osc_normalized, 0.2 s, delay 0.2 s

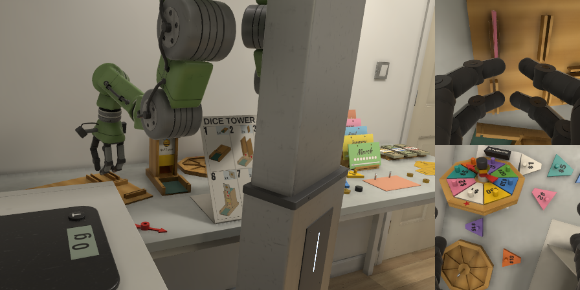R 173 -530 314, 9 -33 -94, -97 18 -16, 126, tips 18 -74 147, 18 74 147, -18 74 147, -18 -74 147. L 411 114 109, 15 -3 -99, 98 -14 16, 12, tips 19 17 145, 18 -10 143, -18 -10 143, -18 11 143. Base. Camera -417 687 460, 59 -77 -26, -78 -62 6

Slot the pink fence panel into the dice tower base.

[0.003, 0.001, 0.000, 0.000, 0.000, 0.000, -1.00, 0.000, 0.000, 0.000, 0.000, 0.000, 0.000, 0.000, 0.000, 0.000, 0.000, 0.000, 0.000, -0.001, 0.015, -0.066, -0.005, 0.053, 0.010, 0.62, 0.000, 0.000, 0.000, 0.000, 0.000, 0.000, 0.000, 0.000, 0.000, 0.000, 0.000, 0.000, 0.000, 0.000, 0.000]
